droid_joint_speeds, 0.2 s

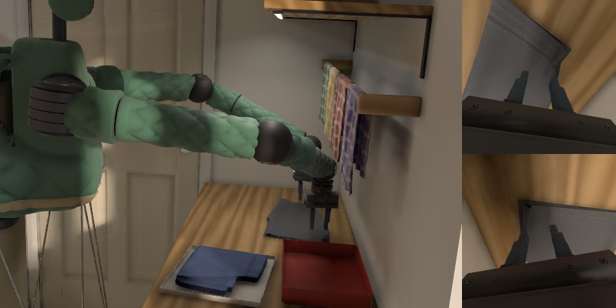R joints 84 11 -108 66 92 -70 -27, 914 62 852, 0 0 -100, -99 12 0, 38. L joints 88 36 -113 67 98 -66 -68, 962 350 862, 1 0 -100, 99 -12 1, 38. Torso joints 752. Base. Camera 251 -1641 1529, 19 95 -23, 98 -18 5

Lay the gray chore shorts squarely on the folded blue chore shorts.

[0.02, -0.09, -0.01, -0.01, 0.03, -0.02, -0.61, 0.61, 0.10, 0.11, -0.08, 0.38, -0.08, 0.04, 0.93, 0.62, -0.012, 0.000, 0.000, 0.00]
